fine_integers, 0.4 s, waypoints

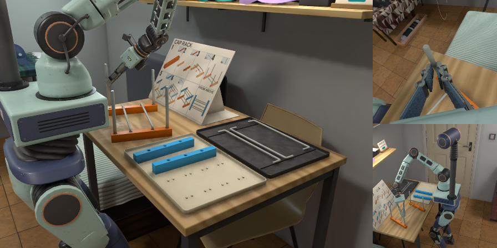R 310 396 154, -45 59 -67, 79 61 1, 11. Base. Camera -189 -873 498, 52 77 -37, 83 -56 0
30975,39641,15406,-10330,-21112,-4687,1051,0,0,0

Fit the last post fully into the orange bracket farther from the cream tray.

30975,39641,13606,-10446,-21035,-4647,0,56,-33,1
